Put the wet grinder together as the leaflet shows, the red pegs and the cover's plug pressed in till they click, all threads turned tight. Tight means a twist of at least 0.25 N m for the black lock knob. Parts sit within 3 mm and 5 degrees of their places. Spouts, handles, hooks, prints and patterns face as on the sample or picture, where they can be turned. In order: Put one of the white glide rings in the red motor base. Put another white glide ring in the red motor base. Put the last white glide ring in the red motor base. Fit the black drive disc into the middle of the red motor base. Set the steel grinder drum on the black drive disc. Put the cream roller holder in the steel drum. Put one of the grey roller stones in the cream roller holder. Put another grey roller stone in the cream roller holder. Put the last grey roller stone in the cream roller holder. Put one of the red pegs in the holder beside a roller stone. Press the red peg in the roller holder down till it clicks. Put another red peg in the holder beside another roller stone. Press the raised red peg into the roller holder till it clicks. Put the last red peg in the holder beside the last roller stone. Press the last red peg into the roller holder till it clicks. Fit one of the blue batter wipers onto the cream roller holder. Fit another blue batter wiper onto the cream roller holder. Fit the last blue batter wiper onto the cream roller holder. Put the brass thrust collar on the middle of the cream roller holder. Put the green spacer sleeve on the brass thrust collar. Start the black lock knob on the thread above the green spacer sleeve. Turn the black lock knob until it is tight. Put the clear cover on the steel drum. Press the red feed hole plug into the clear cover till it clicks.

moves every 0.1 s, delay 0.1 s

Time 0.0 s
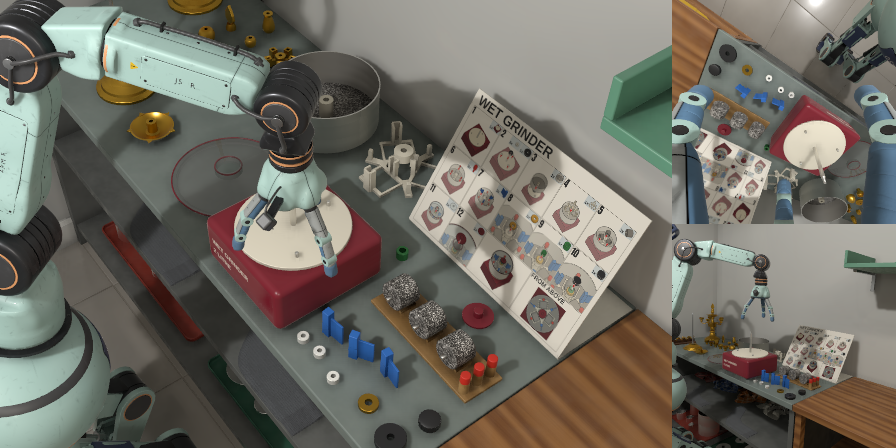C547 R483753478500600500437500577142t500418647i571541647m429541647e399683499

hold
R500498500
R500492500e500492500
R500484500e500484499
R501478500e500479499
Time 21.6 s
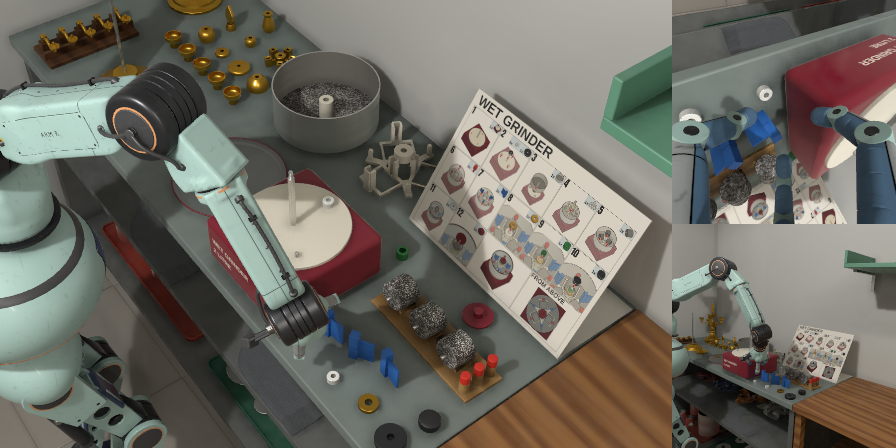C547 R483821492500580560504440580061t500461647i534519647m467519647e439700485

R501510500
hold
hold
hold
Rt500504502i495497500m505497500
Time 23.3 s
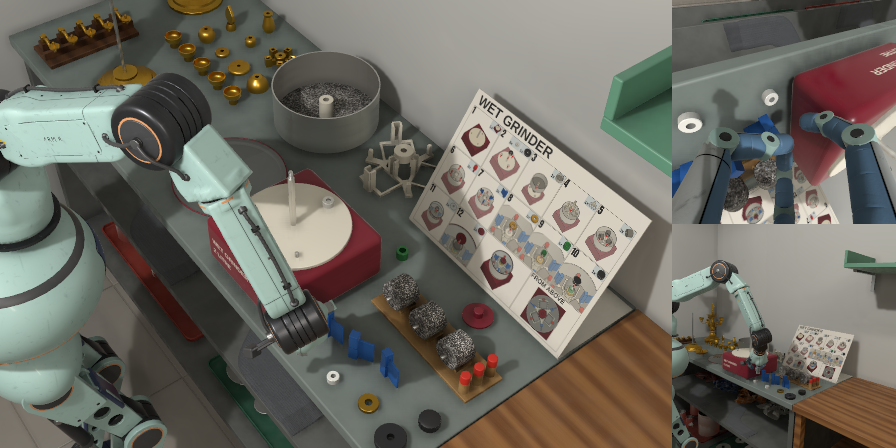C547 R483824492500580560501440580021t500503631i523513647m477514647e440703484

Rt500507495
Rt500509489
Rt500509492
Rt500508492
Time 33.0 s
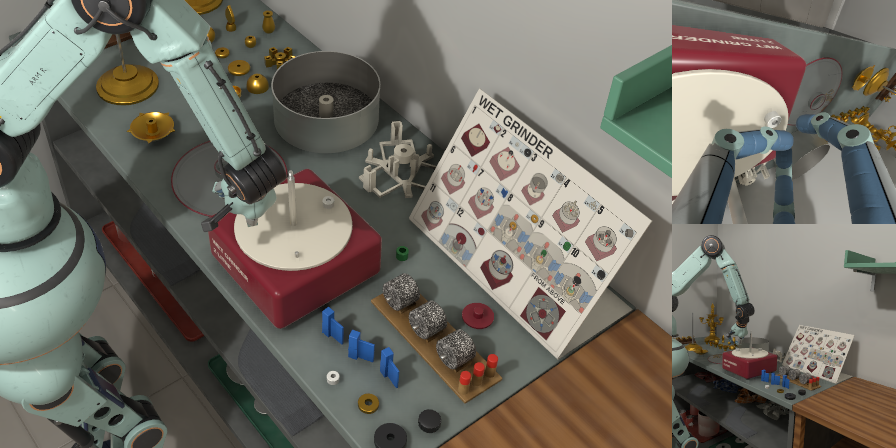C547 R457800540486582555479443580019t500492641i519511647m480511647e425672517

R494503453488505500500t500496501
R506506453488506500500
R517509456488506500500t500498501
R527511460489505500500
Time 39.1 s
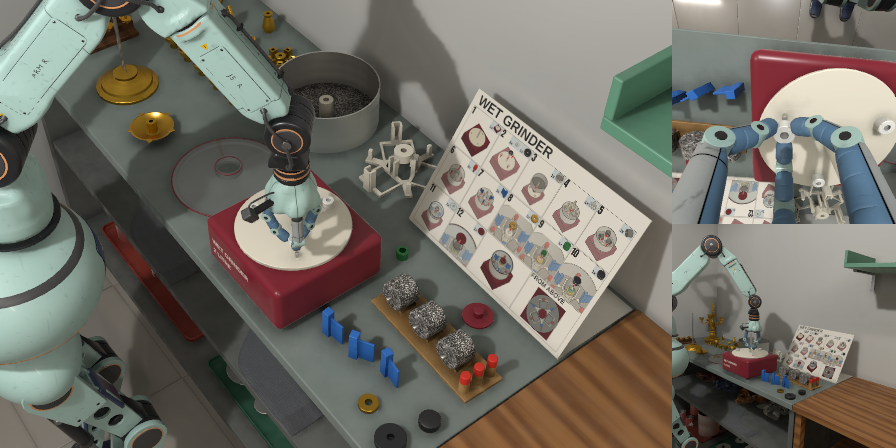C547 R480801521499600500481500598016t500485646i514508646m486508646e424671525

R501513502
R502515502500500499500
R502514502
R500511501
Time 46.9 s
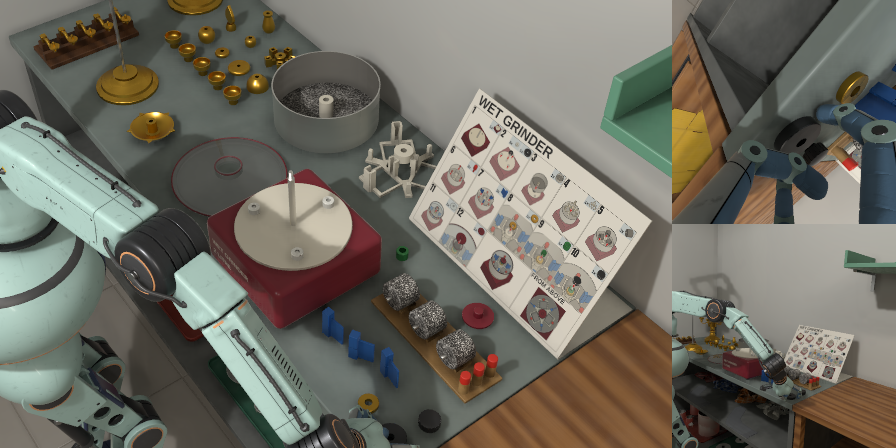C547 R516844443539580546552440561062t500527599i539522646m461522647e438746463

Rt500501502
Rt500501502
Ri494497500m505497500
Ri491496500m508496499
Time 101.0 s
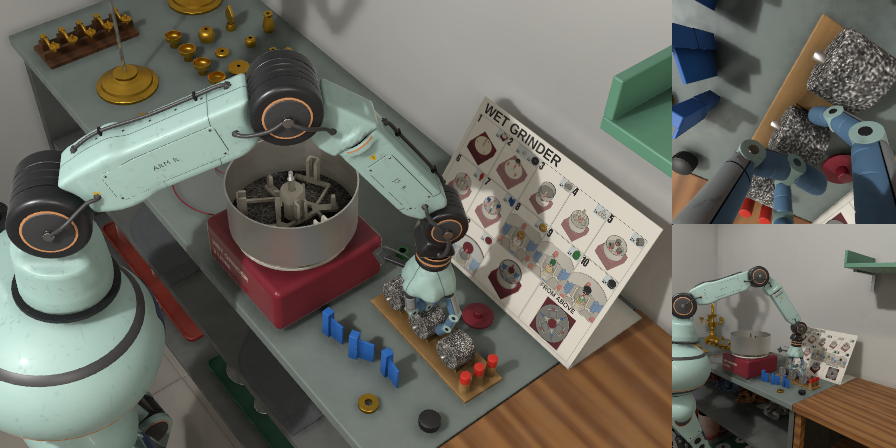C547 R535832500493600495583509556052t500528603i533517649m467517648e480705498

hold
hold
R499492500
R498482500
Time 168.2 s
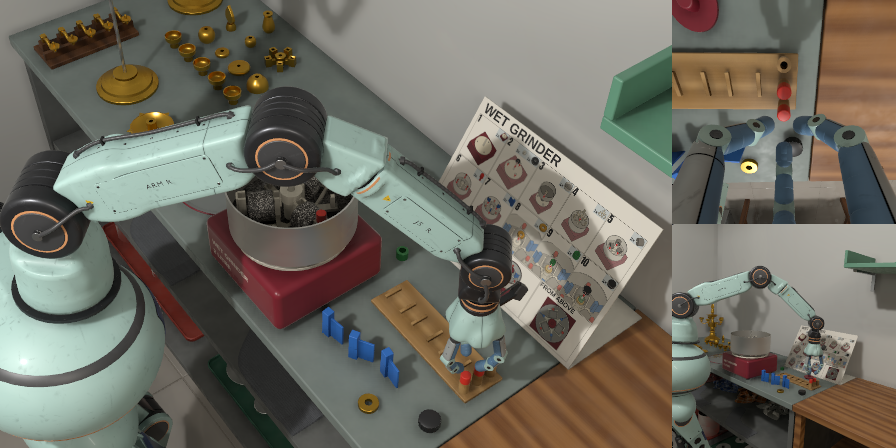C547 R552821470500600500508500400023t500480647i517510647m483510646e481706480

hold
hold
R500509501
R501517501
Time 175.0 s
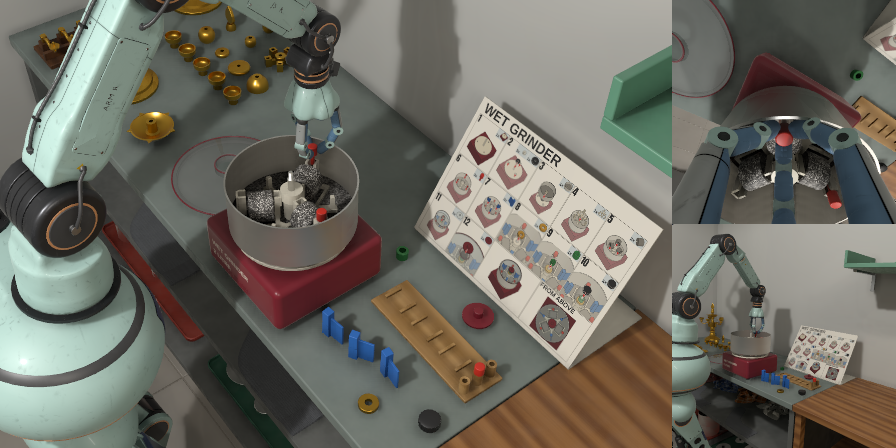C547 R488787563500600497558498419011t500487646i511507645m487507646e437667521

hold
Ri481483484m527488482
R501505501
Rt500515492i485488489m522491487
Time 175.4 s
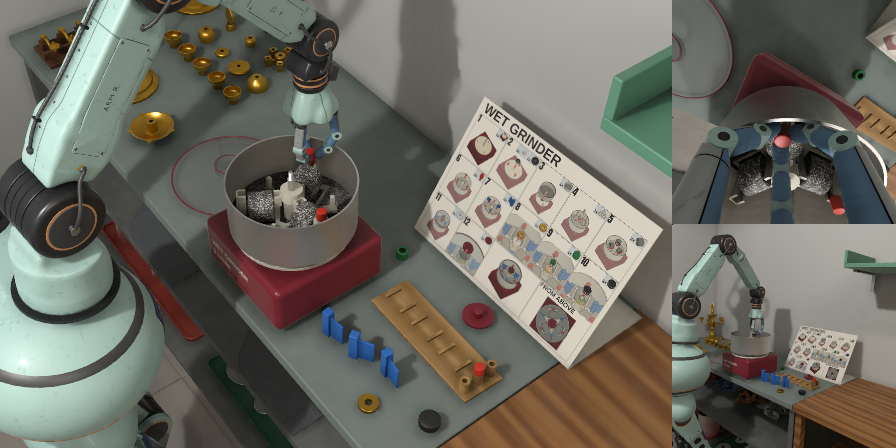C547 R487789563500600497558498419011t500487646i507509644m485505646e438668522

Rt500505498i495495497m508497497
Rt500499500i501501500m499500500
Rt500496500i503501500m498501500
Ri503501500
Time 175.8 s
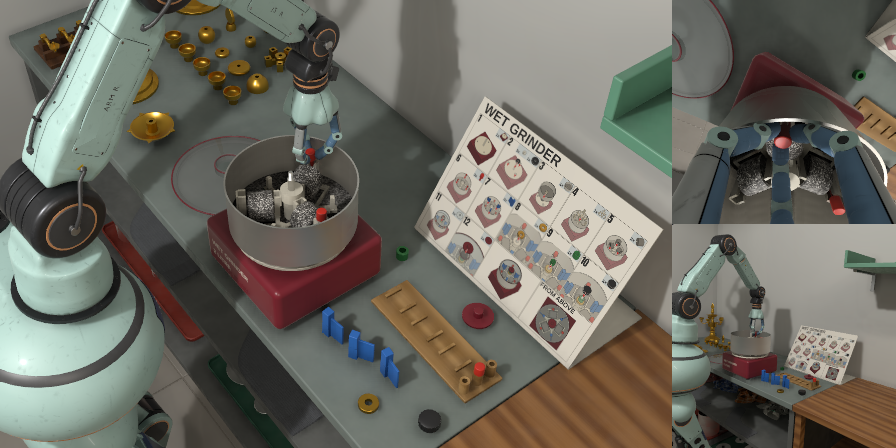C547 R487789563499600497558498419014t500487645i508511645m482506647e438668522

R501504502m500501499
R501503502i503500501
R501499501501500499500t500495502i504500501
R500494501503500498500t500494502i505500501
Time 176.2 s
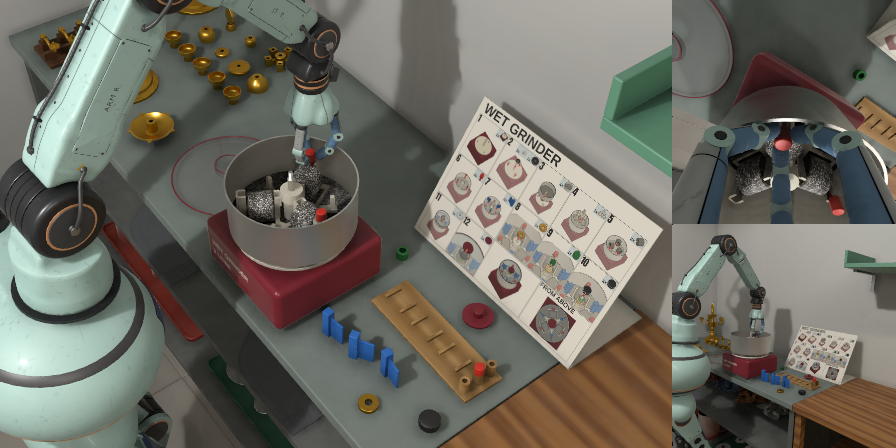C547 R487789563499600498559499419016t500487644i508512644m481507646e438668522

R500488500
R500484499501500500500i504499501
R500485499t500501500i500499500
R500488499499500501500t500501500i500500501m501500500
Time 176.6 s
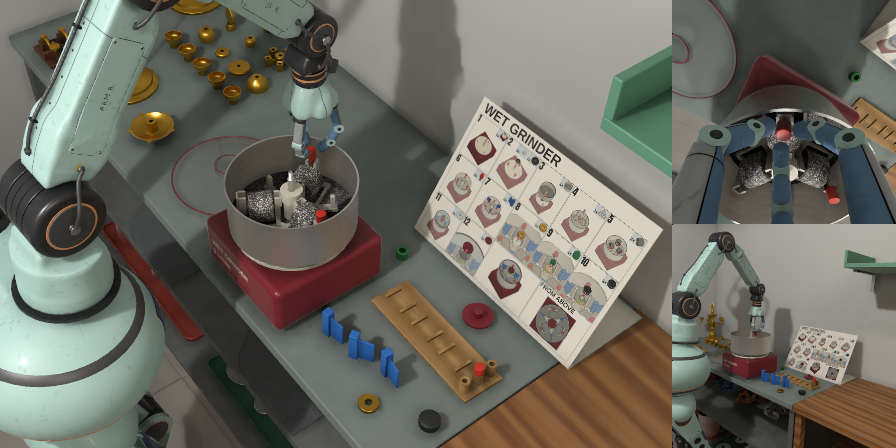C547 R487784563500600501558500419021t500481646i513511645m481507646e436665519

R500493500t500500501i502499501m502501500
Rt500499500i503499501m502502500
Rt500499500i503499501
Rt500499500i503500501
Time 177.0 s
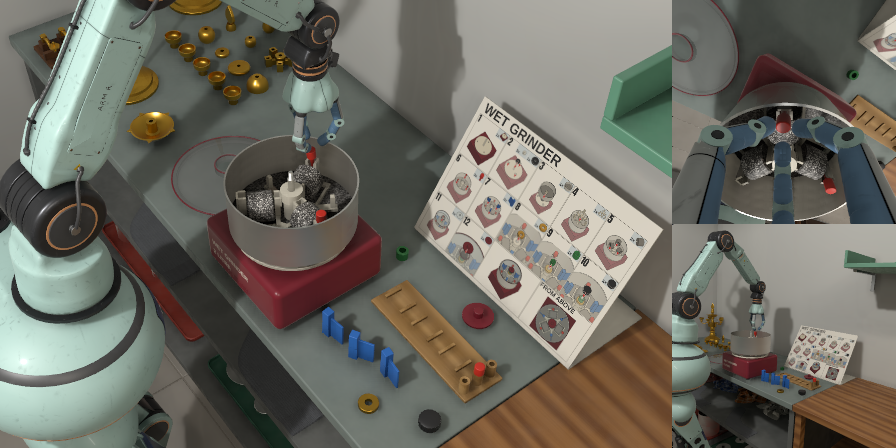C547 R487781563500600500558500419021t500481646i515510646m483509646e434664518

Rt500504501i498497501m504499501
Rt500504500
Rt500505500i496497500m504498500
Rt500506500i495497500m505497500
Rt500505500i495497500m505497500
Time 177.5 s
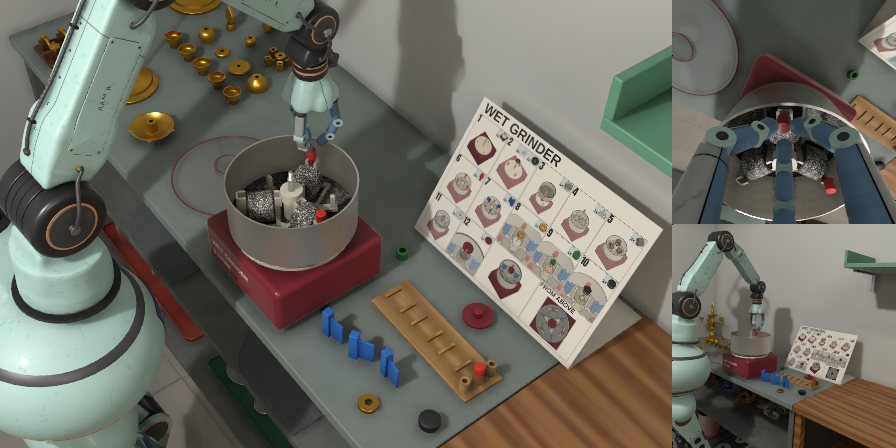C547 R487781563500600500558500419014t500485647i513507647m486508647e435664518

Rt500505500i495497500m505497500
Rt500506500i495497500m505497500
Rt500505500i495497500m505497500
Rt500505497i493496496m506496496
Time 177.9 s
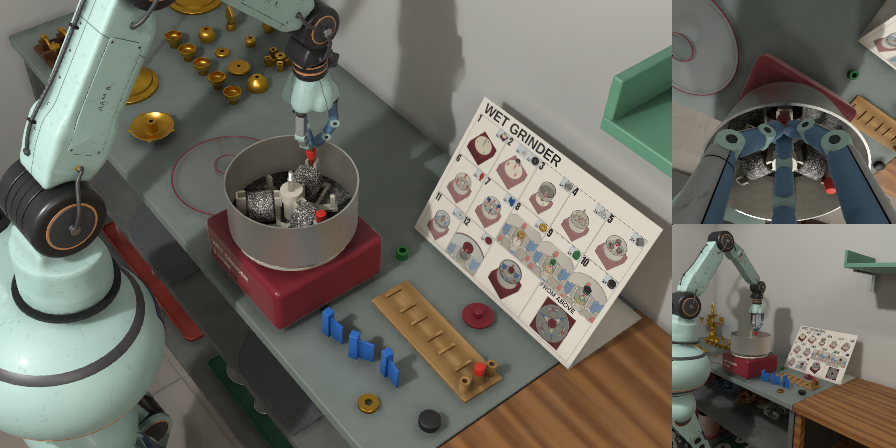C547 R487781563500600500558500419002t500492647i508504647m492505647e435664518

Rt500505497i493496496m507496496
R500501500t500506497i493496496
R500504500
R500508500
R500511500t500505498
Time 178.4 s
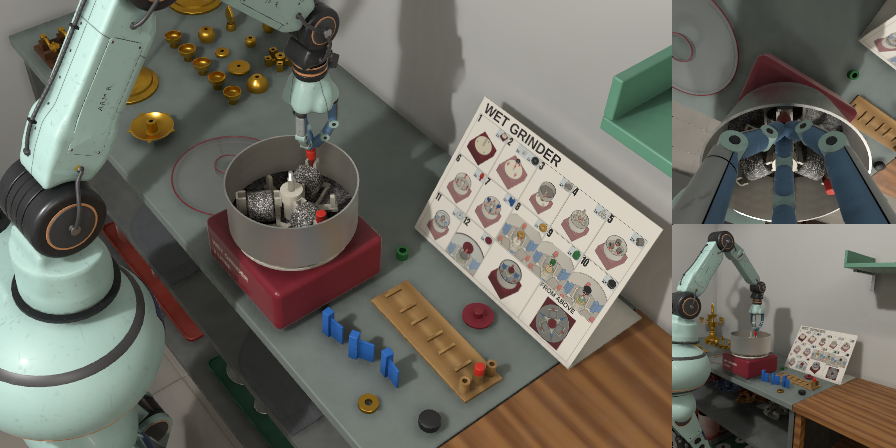C547 R487782563500600500558500419000t500493647i506504647m493504647e435665518

R500512500
R500514500
R500517500t500508496i490494494m509494495
R500521501t500509496i489493494m510494496
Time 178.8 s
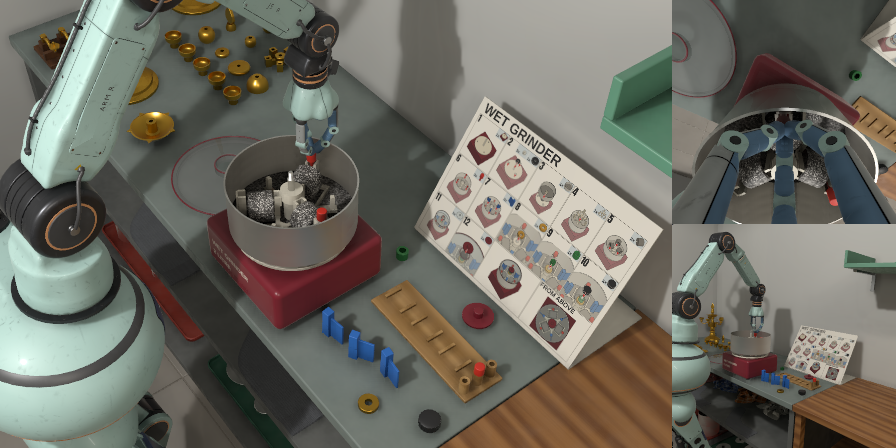C547 R487785562500600500558500419000t500493647i507504648m494504646e436666520

R500521501t500510495i487493493m510493495
R499519498i486492492m510493495
Rt500511494i485492491m511493494
Rt500512494i483491490m511492494
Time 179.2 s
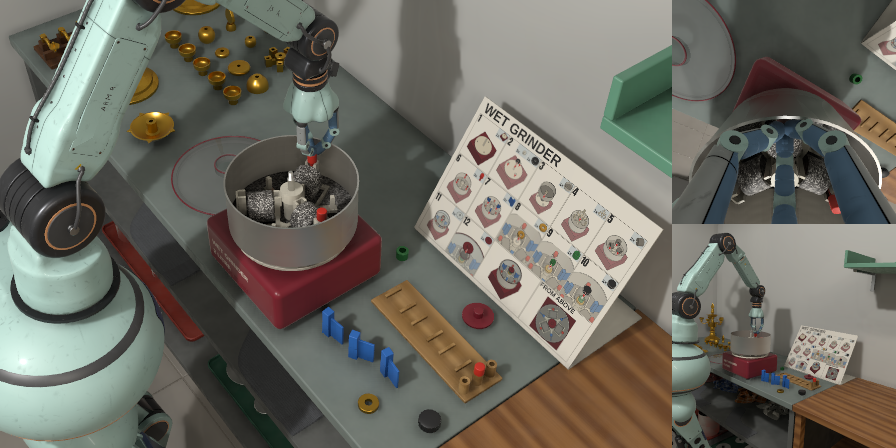C547 R488787563501600501558500419000t500493647i508504648m496503645e437667520

Rt500513493i482491489m512492493
R499517497t500514493i481490488m513491492
R498510497
R498501497t500516492i479489487m515490491
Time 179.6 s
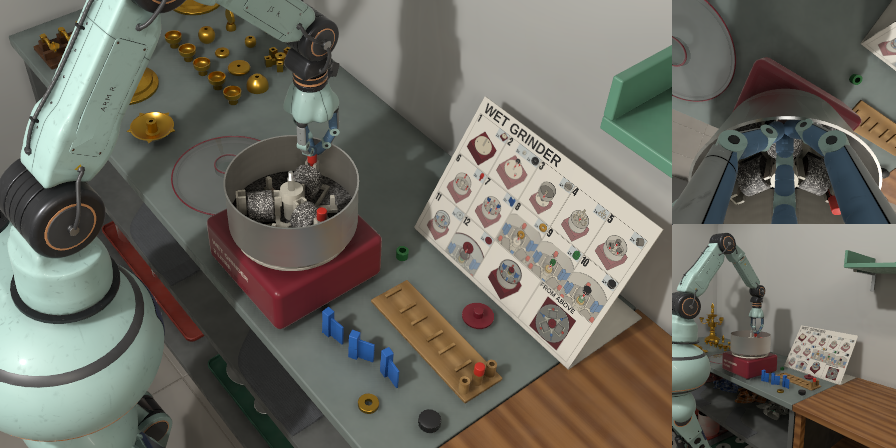C547 R488787563501600501558501419000t500493647i508503648m497503644e437667520

R499494498t500517491i478489485m516490489
R500489499i477488484m517489488
R500490499t500518489i477488483m518488486
Rt500519489i476487483m519488486
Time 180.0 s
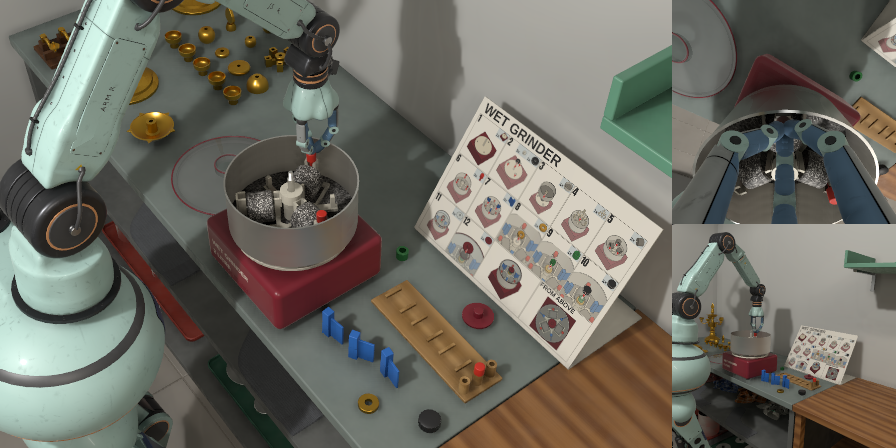C547 R487784563500600500558500419000t500493647i507503648m497503645e436666519

Rt500519488i475487481m520487484
Rt500520487i474487480m521487483
R500500499
R505496494500501500500t500513491i482491486m513491489
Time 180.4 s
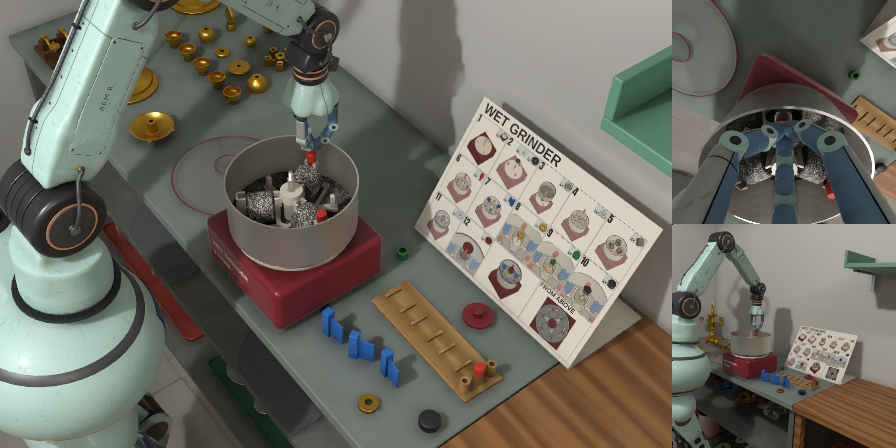C547 R488783562500600500558500419000t500493647i507503648m497503645e435665519

R511492487500502500500t500498497i497500495m498500498
R518487478500504500500t500488500i509506499m488506502
R523483471500505501500t500488500i510507500m487507502
R527483465500506501500t500491501
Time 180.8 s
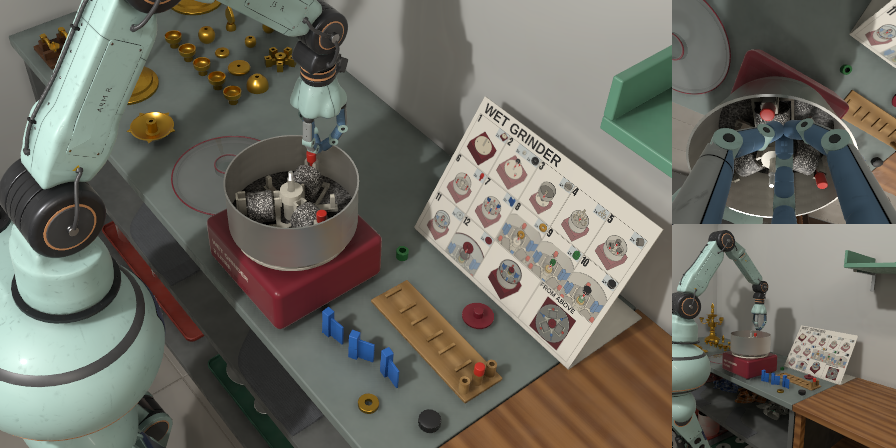C547 R492780557500600500556500417003t500489646i508504645m493504644e436664515

R530486462500507501500
R532492461500507501500
R533498461500507500500
R532505461500507500500
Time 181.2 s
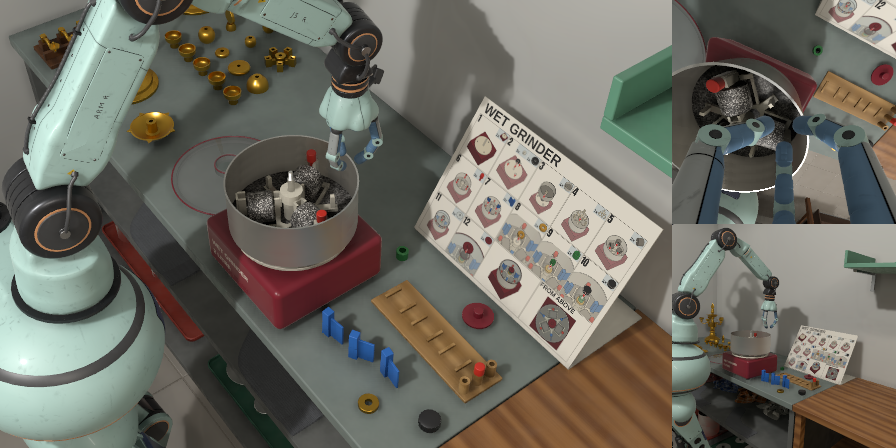C547 R505773541498600501547502412023t500480647i517509647m483510646e439664508

R532511461499507501500
R531517463499506501500
R530522464500506500500
R528526466500506500500
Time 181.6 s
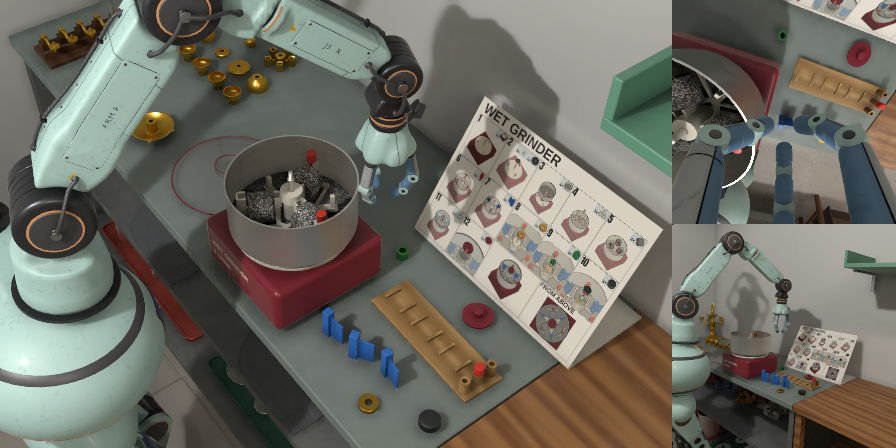C547 R519778523496600501538503407023t500480647i517510647m483510646e449668503

R527528467499506500500
R528529466499506500500
R528529466500506500500
R527528466500506500500
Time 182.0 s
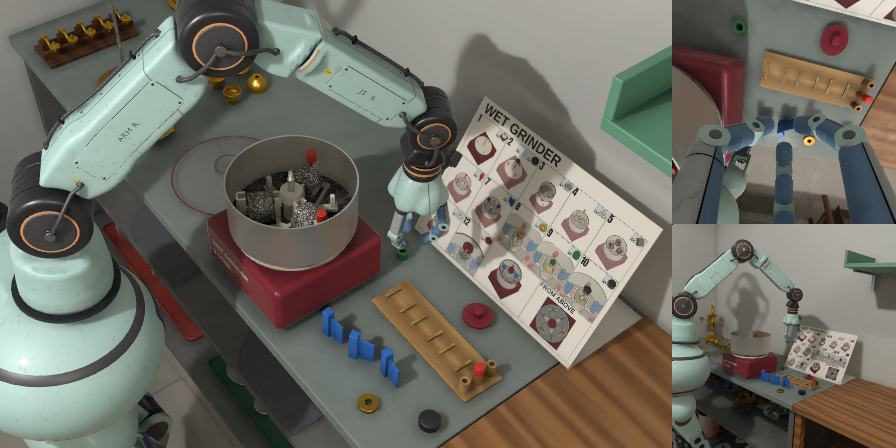C547 R531790508496600502529503404023t500480647i517510647m483510646e461678498

R527528466500506500500
R527528467500506500500
R527529468500506500500
R527528468500506500500
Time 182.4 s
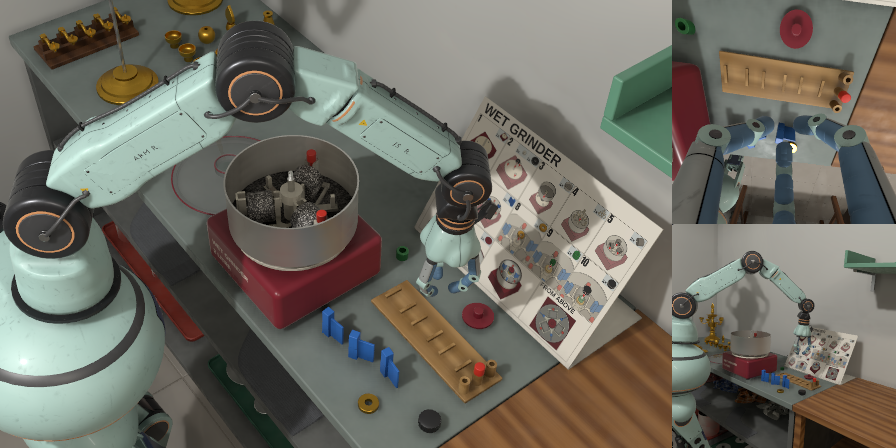C547 R543802493495600503520504402024t500480647i517510647m483510646e473691491

R527528467499507500500
R525526469499506500500
R521523474500504500500
R514519484500503500500
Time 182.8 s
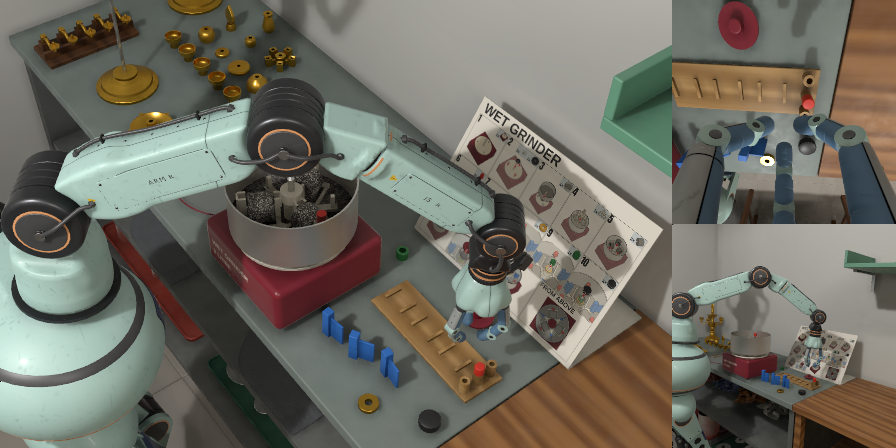C547 R554814479493600503511503401024t500480647i517510647m483510646e482708483

R506515493
R502507498
R500502500
hold
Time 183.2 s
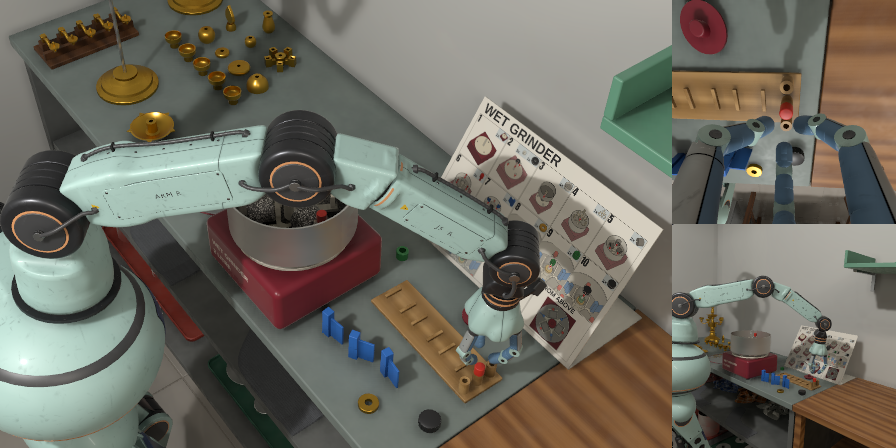C547 R558821474493600503508504400024t500480647i517510647m483510646e485717480

hold
R501509500
R501517501
R501519501
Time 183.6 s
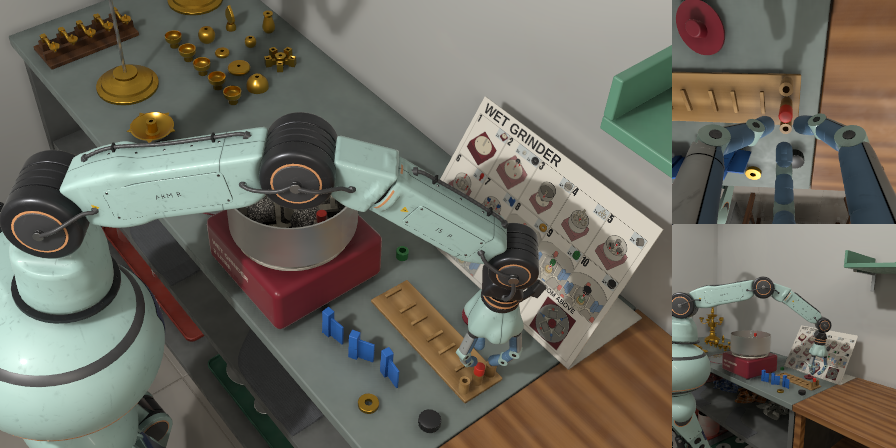C547 R558823474493600503508503400024t500480647i517510647m483510646e486718481

R501516500
R501514500
R500512500
R500507500
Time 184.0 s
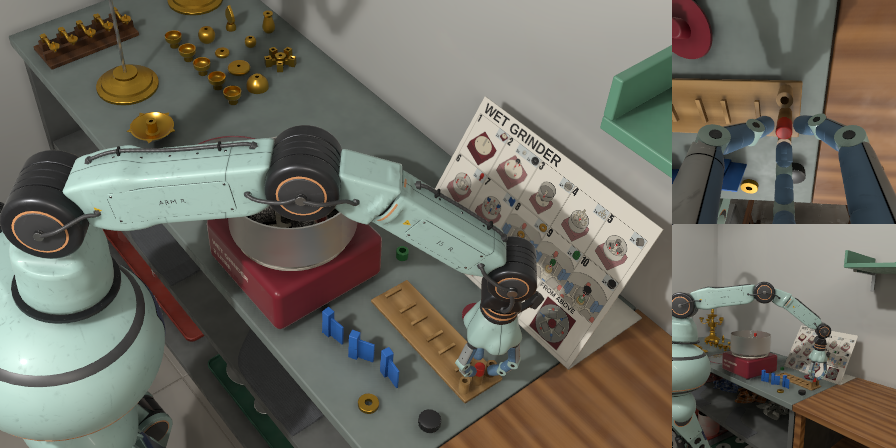C547 R558830474493600503508503400024t500480647i517510647m483510646e487724480

hold
hold
Rt500505500i496498500m504498500
hold
Rt500505500i495498500m504498500
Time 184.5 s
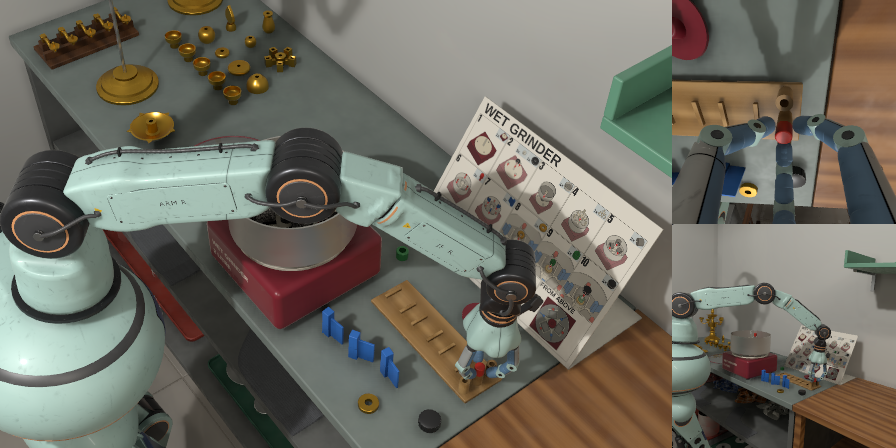C547 R558831474494600503508503400019t500483647i516509647m485509646e487725480

Rt500505500i495497500m504497500
Rt500500499i495497500m499500500
Rt500506497i493496496m507496496
R500501500t500511494i486492491m515492491
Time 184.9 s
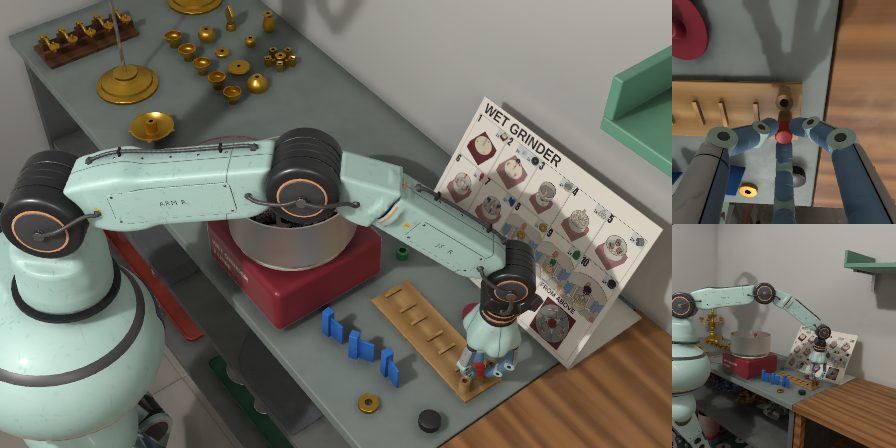C547 R558831474494600503508503400015t500485647i512507648m486508647e487725480

Rt500512494i487492491m515492491
Rm514492492
hold
hold
R500491500
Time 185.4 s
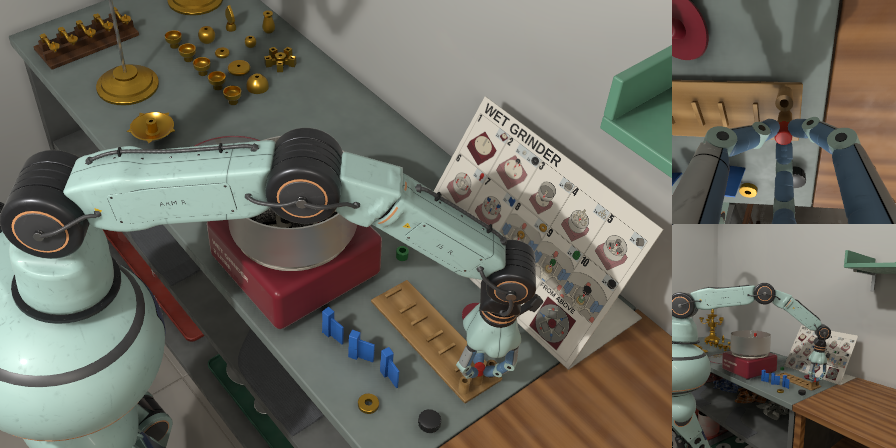C547 R558831474494600503508503400012t500486646i511507646m487508646e487725480

R500482500
R499474500500499500500
R496470502500498500500
R485468509500497500500
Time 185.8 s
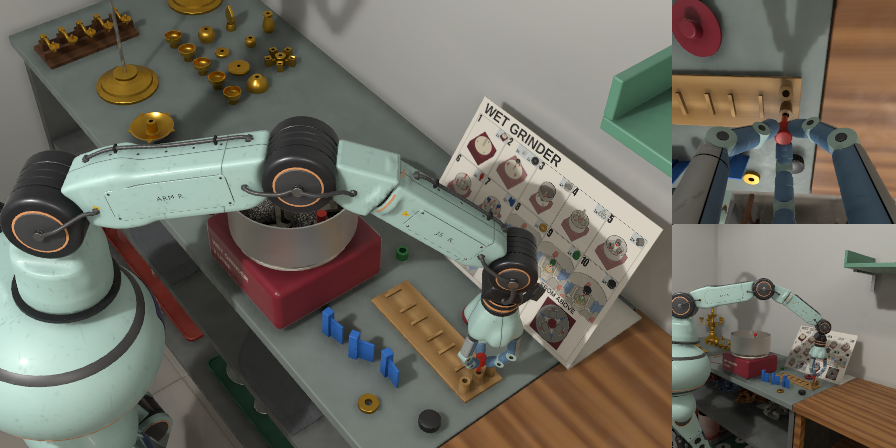C547 R558823475494600503509503400012t500486646i511507646m487508646e486720481

R473469517500495500500
R466469522500494501500i486491491m514491492
R464470523500494501500t500513494i485490490m516490491
R463471523500495501500t500515493i483489488m518489489
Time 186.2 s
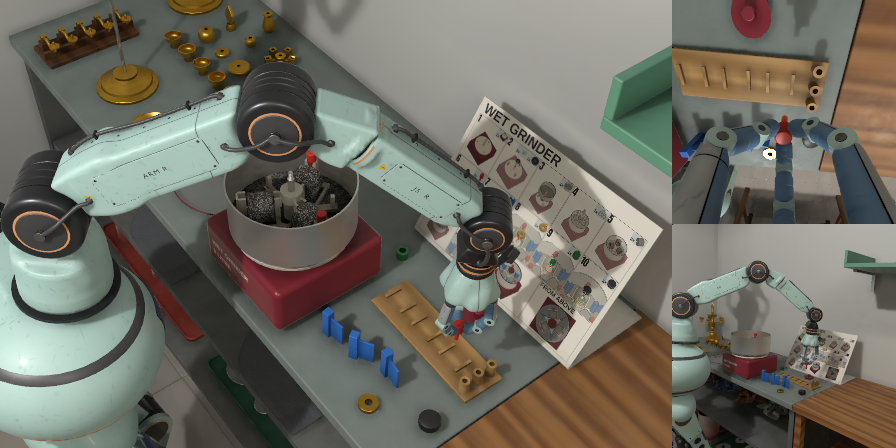C547 R546809482494600502516503401012t500486646i511507646m487507646e479700485

R463471523500495501500t500515492i482489487m519489488
R464471523500494501500i482489488
R463470523500494501500
R463470523500494501500
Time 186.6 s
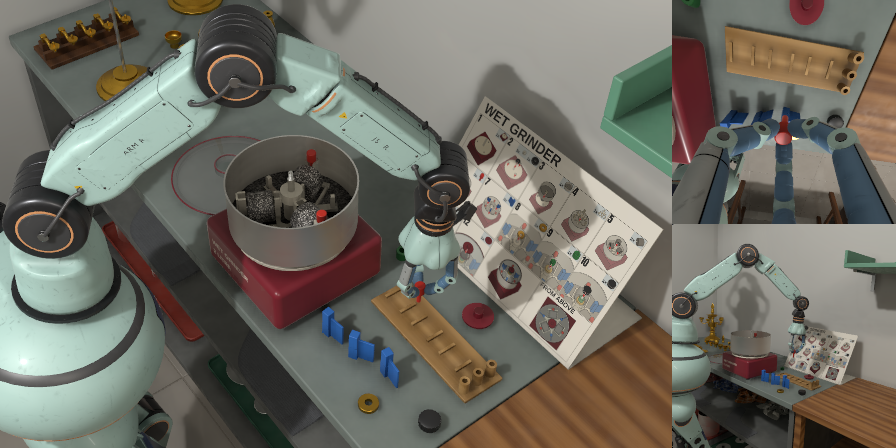C547 R530796492494600501525503403011t500486646i511507646m487507646e466682491

R463471524501494501500
R464471523501494501500
R464470523500495501500
R463471524500495501500
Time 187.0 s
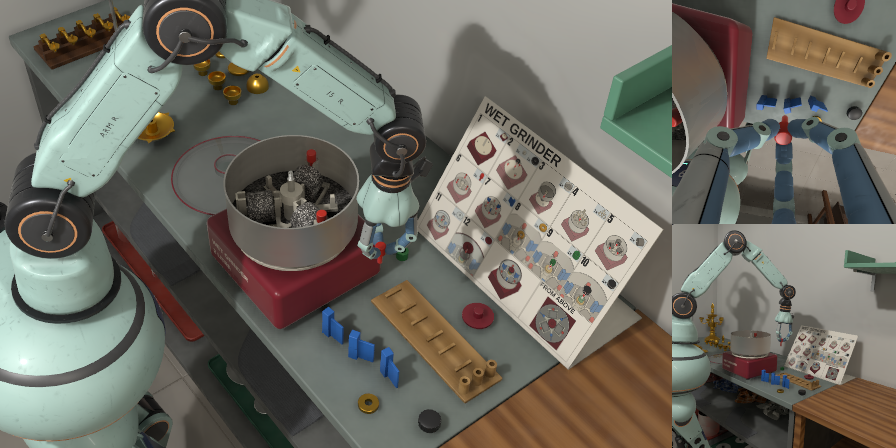C547 R514783503494600501533503406011t500486646i511507646m487507646e451668495

R463472523500494501500
R462475524500494501500
R461479525500494501500
R459484526500494501500
